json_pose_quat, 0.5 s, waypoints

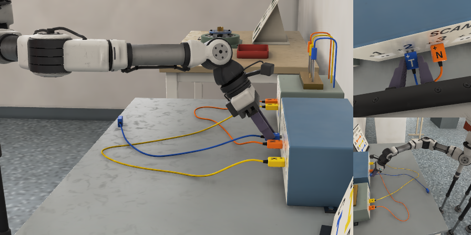R 973 -104 59, 56 1 -83, 3 -100 1, 24. Camera 975 -1332 452, -17 95 -28, 99 17 -2
{"arm": {"position": [0.973, -0.104, 0.059], "rotation": [0.001, -0.956, -0.014, -0.294], "gripper": 0.024}}

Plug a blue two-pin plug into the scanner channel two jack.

{"arm": {"position": [0.981, -0.104, 0.059], "rotation": [0.000, -0.953, -0.015, -0.304], "gripper": 0.000}}
